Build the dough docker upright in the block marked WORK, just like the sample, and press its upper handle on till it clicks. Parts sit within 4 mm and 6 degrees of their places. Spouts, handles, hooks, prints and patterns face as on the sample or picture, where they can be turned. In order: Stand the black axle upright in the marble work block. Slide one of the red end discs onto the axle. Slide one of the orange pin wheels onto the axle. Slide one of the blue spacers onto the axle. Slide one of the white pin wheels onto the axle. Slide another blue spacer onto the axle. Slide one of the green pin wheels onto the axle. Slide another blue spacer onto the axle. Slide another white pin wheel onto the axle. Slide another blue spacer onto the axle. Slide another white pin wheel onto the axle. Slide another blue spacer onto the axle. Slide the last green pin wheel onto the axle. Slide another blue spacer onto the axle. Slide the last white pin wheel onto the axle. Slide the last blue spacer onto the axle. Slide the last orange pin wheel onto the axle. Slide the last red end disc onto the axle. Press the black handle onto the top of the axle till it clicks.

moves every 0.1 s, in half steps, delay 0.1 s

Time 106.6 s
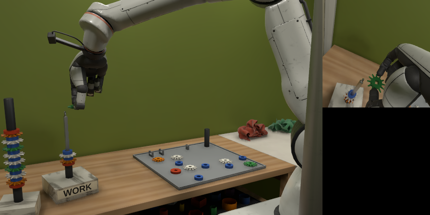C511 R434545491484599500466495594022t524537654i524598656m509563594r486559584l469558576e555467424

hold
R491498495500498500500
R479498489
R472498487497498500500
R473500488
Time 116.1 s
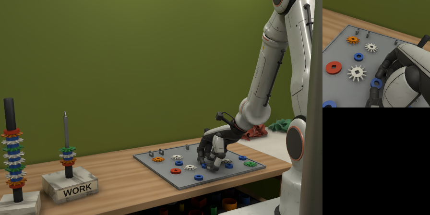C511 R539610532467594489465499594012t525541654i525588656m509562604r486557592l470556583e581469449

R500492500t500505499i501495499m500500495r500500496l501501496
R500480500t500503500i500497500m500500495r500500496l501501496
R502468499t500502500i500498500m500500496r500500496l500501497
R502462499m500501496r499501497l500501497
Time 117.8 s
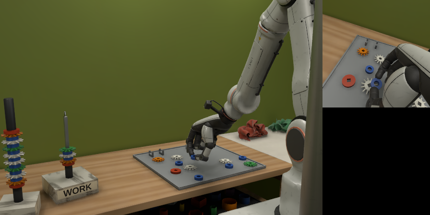C511 R526600528468594488462499592012t524541655i525587656m509562596r486558585l469557577e579466439

R414498471500492500500
R415498473500490500500
R416496472500488503500
R416496472500488503500r500501499l501500499
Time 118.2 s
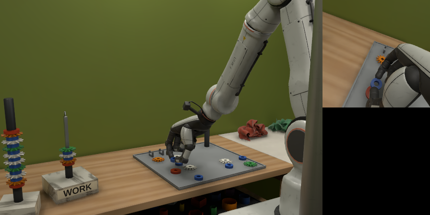C511 R507600522470594485455500589012t524541655i525587656m509562596r486558586l469557578e574466439

R415496473500488503500t501504499i501496499m500500499
R415494473500486503500r500501498
R416490472498486501500m500500498l500500499
R418484473498486501500
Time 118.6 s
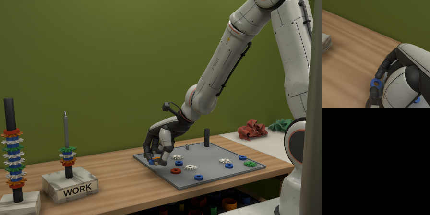C511 R488599516471594481446500584012t525542655i525587657m509562595r486559584l470557577e568468440

R419478475500486503500
R419470475500486503500
R422460475501486502500
R427454476500486500500i500497499m500500501
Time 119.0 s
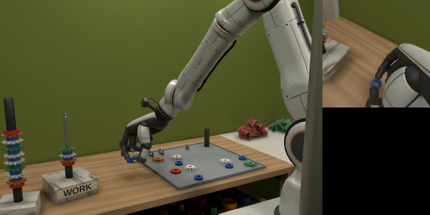C511 R469595510473594478437501578012t525542655i525587657m509562594r486559584l469557576e562469441

R431444478498486501500
R435436480500486503500
R442430482500488503500
R448426483498488501500
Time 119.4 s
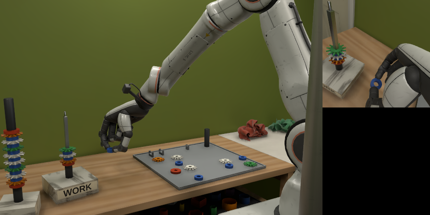C511 R454583505476594475430501571012t525542655i525587657m509562595r486559584l469557576e559470439

R451424483498488501500
R454422483498488501500
R455420482498488501500m500500499
R456420484498490501500
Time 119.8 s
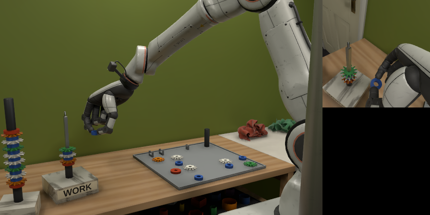C511 R445569502478594473424501565012t525542655i525587657m509562595r486559584l469557576e558469437

R459426484498492501500
R461428483500492503500
R467438480500494503500m500500501
R472452481498496501500r500500501
